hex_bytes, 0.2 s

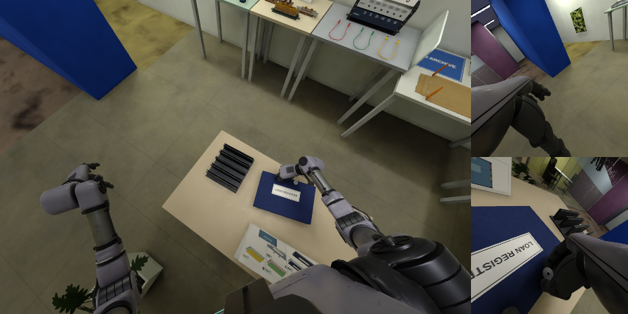R 280 938 227, 1 100 0, -100 1 -4, 17, tips 14 29 124, 22 61 125, 5 60 125, -11 40 59, -27 38 54. L -556 654 168, 0 99 15, 70 11 -71, 96, tips 15 12 123, 26 -105 124, 5 -106 125, -16 -106 122, -40 -102 103. Base. Camera 1766, 0 93 36, 100 0 0

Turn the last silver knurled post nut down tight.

8078018007FE808CE3FA28008008008008008008008008007FF8027EF8008067F3800800800800800800000800800800800800800800800800800800800800800800800800800
